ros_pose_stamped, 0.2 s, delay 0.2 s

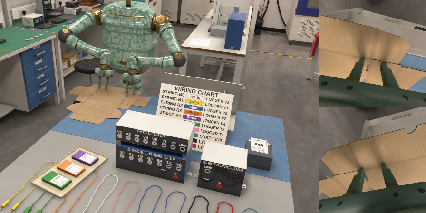R 363 -63 17, 29 1 -96, -1 100 1, 41. L 365 135 17, 30 -1 -95, 0 100 -1, 39. Base. Camera 2103 803 893, -86 -23 -46, -28 96 5
right_pose: {position: {x: 0.3631, y: -0.0632, z: 0.0173}, orientation: {x: -0.005, y: 0.989, z: 0.005, w: 0.148}}
right_gripper: {position: 0.0405}
left_pose: {position: {x: 0.3647, y: 0.1351, z: 0.0171}, orientation: {x: 0.000, y: 0.988, z: -0.005, w: 0.152}}
left_gripper: {position: 0.0392}
base: {forward: 0.0000, left: 0.0000, turn_left: 0.000}

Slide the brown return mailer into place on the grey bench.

right_pose: {position: {x: 0.3576, y: -0.0712, z: 0.0128}, orientation: {x: -0.003, y: 0.990, z: 0.004, w: 0.143}}
right_gripper: {position: 0.0410}
left_pose: {position: {x: 0.3610, y: 0.1284, z: 0.0135}, orientation: {x: 0.000, y: 0.989, z: -0.005, w: 0.147}}
left_gripper: {position: 0.0397}
